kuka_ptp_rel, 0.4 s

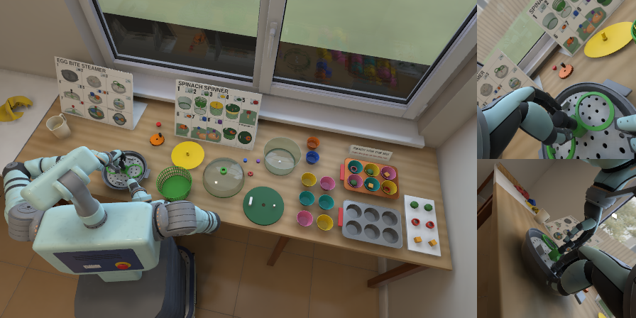R joints 21 23 -63 124 -4 -77 75, 356 32 39, 37 19 -91, 81 41 42, 3, tips 13 33 104, 19 47 105, 4 49 104. L joints 63 49 -67 124 62 -95 102, 445 80 98, -2 0 -100, -97 25 2, 38, tips 12 -14 105, 18 -64 105, 3 -65 105. Torso joints 227. Base. Camera -298 -378 1354, 51 -6 -86, -6 -100 3

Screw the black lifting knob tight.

R: PTP_REL {A1 -0.02, A2 -0.12, A3 -0.06, A4 -0.01, A5 -0.07, A6 -0.12, A7 -0.02}
R: GRIP(0.0)
L: PTP_REL {A1 3.62, A2 -10.45, A3 -1.94, A4 -5.61, A5 21.84, A6 -37.90, A7 52.88}
L: GRIP(21.5)
L: SET_thumb({thumb_x 0.1, thumb_y -7.9, thumb_z 0.0})
L: SET_index({index_x -0.7, index_y 7.7, index_z 0.0})
L: SET_middle({middle_x 0.0, middle_y 7.4, middle_z 0.0})
